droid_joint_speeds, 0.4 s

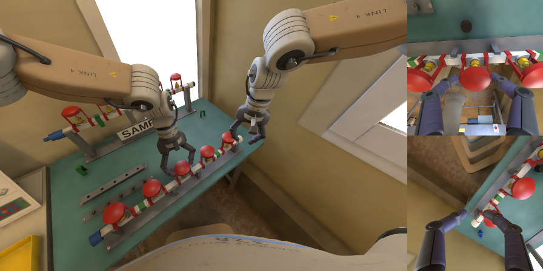R joints 122 23 -116 107 -69 24 107, 380 -201 212, -1 1 -100, 44 90 0, 30, tips 0 -23 146, 0 23 146. L joints 114 -4 -126 86 -43 40 -55, 339 30 148, -27 -14 -95, 48 -88 -1, 58, tips 0 37 146, 0 -37 147. Torso joints 539. Base. Camera 97 -13 586, 65 -10 -75, -15 -99 0

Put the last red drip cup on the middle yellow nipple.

[0.00, 0.00, 0.00, 0.00, 0.00, 0.00, 0.00, 0.77, 0.000, 0.000, 0.000, 0.000, 0.000, 0.000, 0.07, 0.01, 0.03, 0.01, -0.03, 0.08, 0.01, 0.49, 0.000, 0.015, 0.001, 0.000, -0.022, 0.001, 0.000, 0.000, 0.000, 0.000]
